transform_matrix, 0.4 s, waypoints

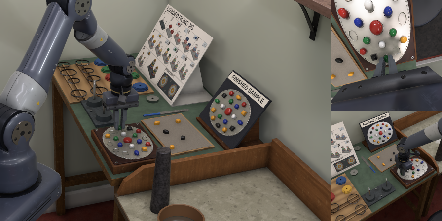R 507 -102 53, 0 0 -100, -73 69 0, 12. Camera -942 -818 972, 83 32 -47, 39 -92 7
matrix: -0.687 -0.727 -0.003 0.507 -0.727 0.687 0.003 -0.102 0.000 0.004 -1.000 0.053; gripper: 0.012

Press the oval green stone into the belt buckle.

matrix: -0.688 -0.726 -0.005 0.507 -0.726 0.688 0.004 -0.102 0.001 0.007 -1.000 0.052; gripper: 0.027
